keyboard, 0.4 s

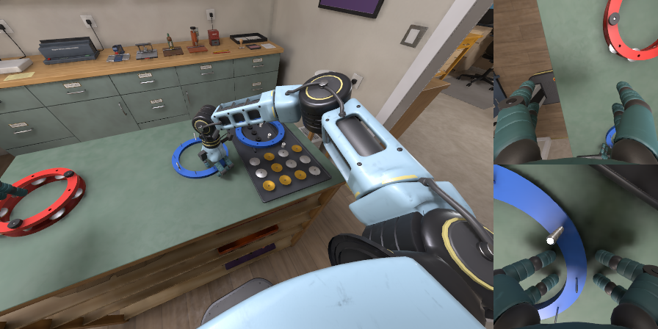R -113 497 407, 0 100 0, 74 0 -67, 48, tips 19 -32 116, 19 32 116, -19 32 116, -19 -32 115. L -476 297 114, 0 100 0, -24 0 97, 112, tips 19 66 131, 19 -66 131, -19 -66 131, -19 66 131. Base. Head -26 49. Camera 496, 0 76 65, 100 0 0

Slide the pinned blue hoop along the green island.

R> f5 x11 thumb 0 6 -6 index 0 -6 -5 middle 0 -6 -6 ring 0 6 -6
